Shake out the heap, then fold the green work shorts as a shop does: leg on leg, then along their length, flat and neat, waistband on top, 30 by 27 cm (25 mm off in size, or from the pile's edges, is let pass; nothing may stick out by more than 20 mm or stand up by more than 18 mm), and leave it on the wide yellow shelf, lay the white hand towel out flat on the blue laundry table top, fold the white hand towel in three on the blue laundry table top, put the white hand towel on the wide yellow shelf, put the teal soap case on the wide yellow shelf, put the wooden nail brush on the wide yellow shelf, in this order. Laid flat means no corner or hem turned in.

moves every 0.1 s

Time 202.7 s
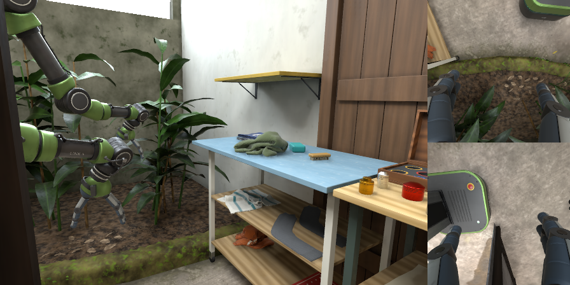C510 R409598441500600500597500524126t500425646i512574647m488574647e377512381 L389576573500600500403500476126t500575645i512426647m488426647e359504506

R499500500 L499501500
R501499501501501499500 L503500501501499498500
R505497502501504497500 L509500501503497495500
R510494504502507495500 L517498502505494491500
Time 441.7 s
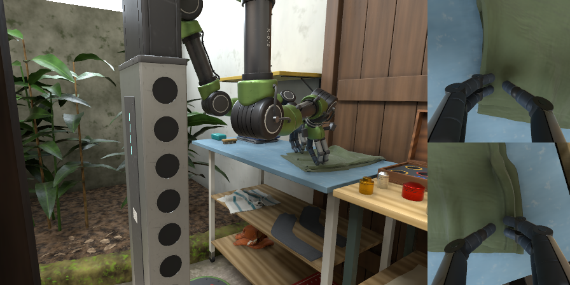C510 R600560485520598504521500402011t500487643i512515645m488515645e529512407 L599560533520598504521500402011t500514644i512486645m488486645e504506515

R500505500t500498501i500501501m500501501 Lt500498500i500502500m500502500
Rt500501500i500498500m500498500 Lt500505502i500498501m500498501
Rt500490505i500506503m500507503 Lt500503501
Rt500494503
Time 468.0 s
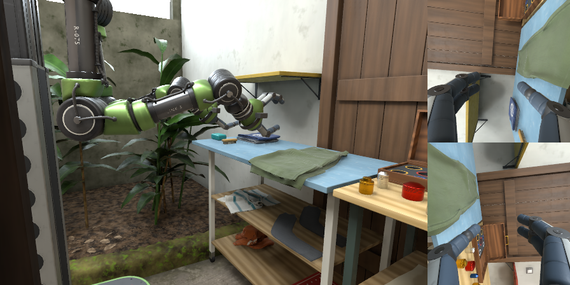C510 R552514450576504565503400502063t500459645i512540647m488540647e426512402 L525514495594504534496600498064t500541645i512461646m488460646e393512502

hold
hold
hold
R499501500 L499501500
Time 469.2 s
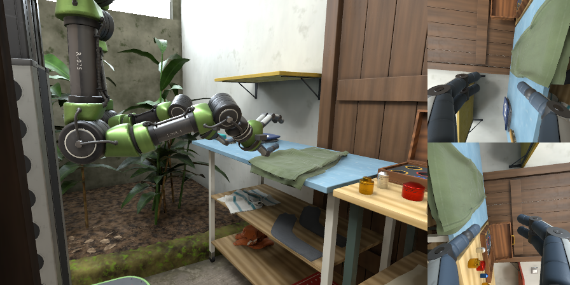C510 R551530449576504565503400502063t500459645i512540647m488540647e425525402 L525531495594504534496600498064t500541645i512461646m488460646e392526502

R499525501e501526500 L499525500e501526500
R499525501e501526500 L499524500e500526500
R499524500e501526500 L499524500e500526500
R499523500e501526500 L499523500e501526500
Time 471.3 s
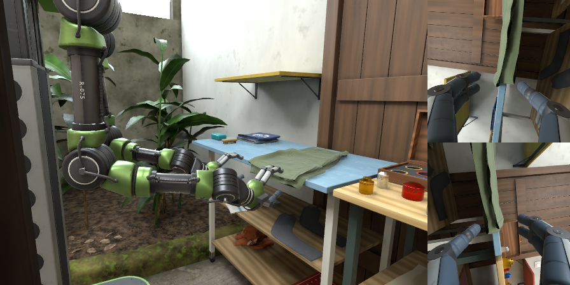C510 R554570450576487564490401492063t500459645i512540647m488540647e426541402 L527570496593487534512599505064t500541645i512461646m488460646e393541502

R500506500
L499501500
hold
hold
hold
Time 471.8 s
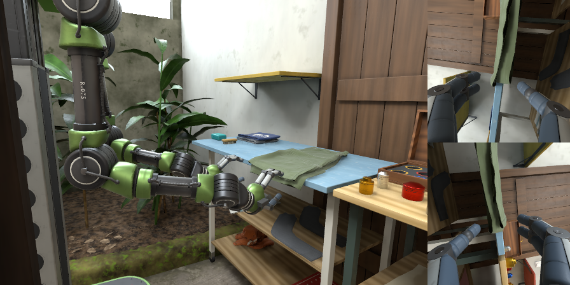C510 R554571450576486564490401491063t500459645i512540647m488540647e427541402 L528571496593486534513599504064t500541645i512461646m488460646e393541502

hold
R500499500
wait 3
R503498501500501500500 L503500501500499500500
R506498503500502500500 L508500502
R512497506499503500500 L514500504500497501500
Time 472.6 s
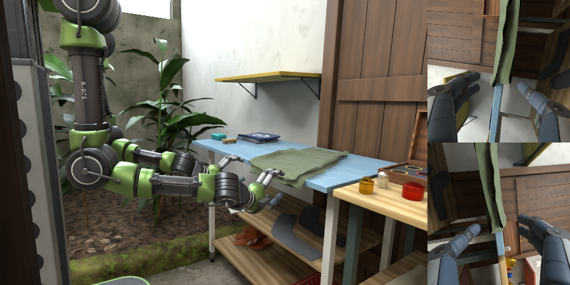C510 R556571450576486563490401491063t500459645i512540647m488540647e428541403 L529571496593486535513599504064t500541645i512461646m488460646e395541502

R516497508499504501500 L519500505500496502500
R518496510499504501500 L521499506500495502500
R519496510499504502500 L521499508499496502500
R519496511499503501500 L520498510
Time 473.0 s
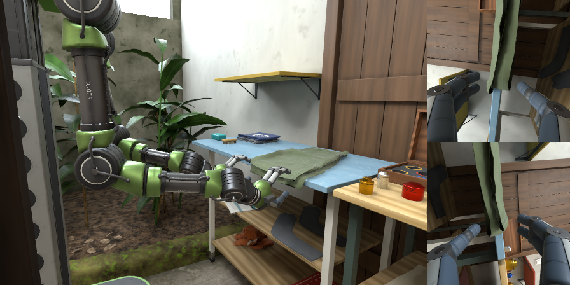C510 R562570453579488560491401493063t500459645i512540647m488540647e433541403 L536572499591488539510599505064t500541645i512461646m488460646e403540499

R519496511 L519497511
R515498510 L516498510500499500500
R512498508 L511498508
L506498504
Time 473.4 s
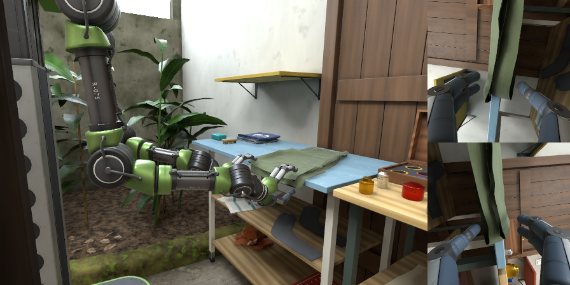C510 R568570457580489558491401493063t500459645i512540647m488540647e439541405 L542571502591489540510599505064t500541645i512461646m488460646e408539499

L502499502
hold
hold
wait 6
R500499501t500505500i500495500m500495500 L500498500t500495500i500505500m500505500
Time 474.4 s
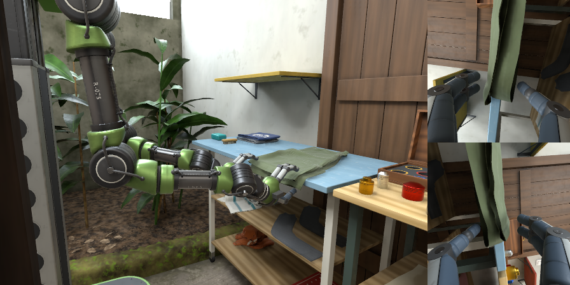C510 R569569457580489558491401494063t500459645i512540647m488540647e440541405 L543571503591489541510599505064t500541645i512461646m488460646e409539499

R500499501499500501500
R500498501t500505500i500495500m500495500 L500497500t500495500m500505500
R500497501t500505500i500495500m500495500 L499497500t500495500i500505500m500505500
Rt500505500i500495500m500495500 L499496500t500495500i500505500m500505500
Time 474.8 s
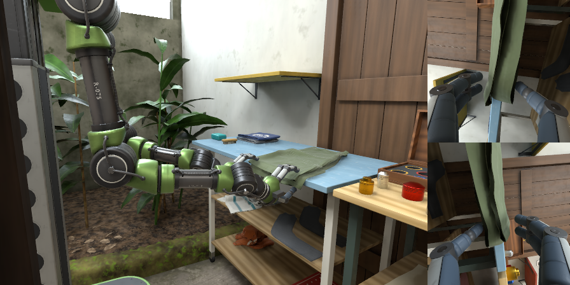C510 R569569457581490558492400494053t500465645i512535647m488535647e440541405 L543570502591489541510599505053t500536645i512465646m488465647e409539499

R499497500t500505500i500495500m500495500 L499496500t500495500m500505500
R499497500t500505500i500495500m500495500 L499496500t500495500i500504500m500505500
R499497500t500505500i500495500m500495500 L499496500t500495500i500505500m500505500
R499497500t500505500i500495500m500495500 L499496500t500495500m500505500
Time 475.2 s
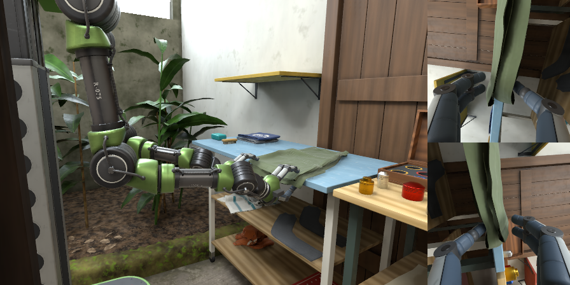C510 R569568458580490559492400494042t500470645i512529647m488529647e440541405 L543569502591489541510599505042t500530645i512470646m488471647e409539499

R499497500t500505500i500495500m500495500 L499496500t500495500i500504500m500505500
R499497500t500505500i500495500m500495500 L499496500t500495500i500504500m500505500
R499497500t500505500i500495500m500495500 L499496500t500496500i500504500m500505500
R499497500t500505500i500495500m500495500 L499496500t500496500i500504500m500505500
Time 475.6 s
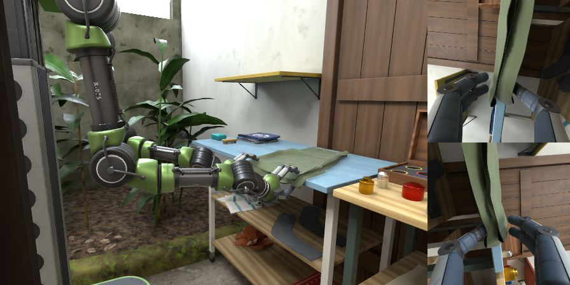C510 R569568458580490559492400494030t500476645i512523647m488523647e440541405 L543568502591489541510599505032t500524645i512475646m488476647e409539499

R499497500t500505500i500495500m500495500 L499496500t500496500i500504500m500505500
R499497500t500505500i500495500m500495500 L499496501t500496500i500504500m500505500
R499497500t500505500i500495500m500495500 L499496501t500496500i500504500m500505500
Rt500505500i500495500m500495500 L499496501500500500500t500501500i500504500m500505500
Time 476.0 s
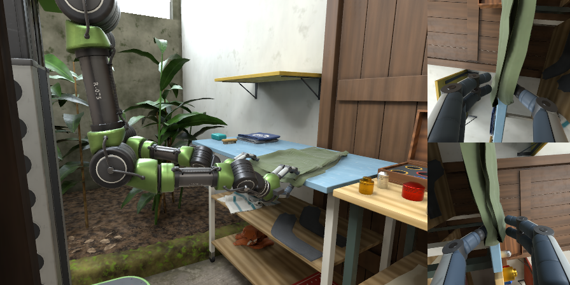C510 R569567457581490559492400494019t500482645i512518647m488518647e440541405 L543567502591489541510599505024t500522646i512479646m488482647e408539499

Rt500505500i500495500m500495500 Lt500500499i500504500m500505500
Rt500505500i500495500m500495500 Lt500499499i500504500m500505500
Rt500505500i500495500m500495500 L499499501500500500500t500499500i500504500m500505500
Rt500505500i500495500m500495500 L499499500i500504500m500505500
